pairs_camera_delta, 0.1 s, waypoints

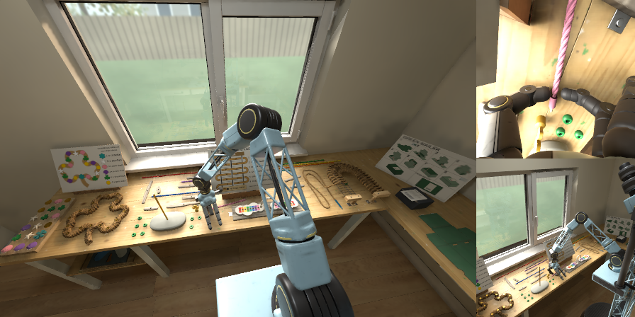R -181 328 1010, 3 80 60, 41 53 -74, 17, tips 0 -21 156, 30 125 157, 0 19 160, -30 124 157. Base. Camera 906, 0 -76 -65

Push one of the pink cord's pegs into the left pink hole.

position x=+0 y=+1 z=+1 rotation rx=-0.6 ry=-0.2 rz=+0.4 grip=-8 thumb thumb_x=+0 thumb_y=+4 thumb_z=+2 index index_x=+0 index_y=+0 index_z=+0 middle middle_x=+0 middle_y=-5 middle_z=+1 ring ring_x=+0 ring_y=+1 ring_z=-1 | base forward=+0 left=+0 turn_left=+0.0
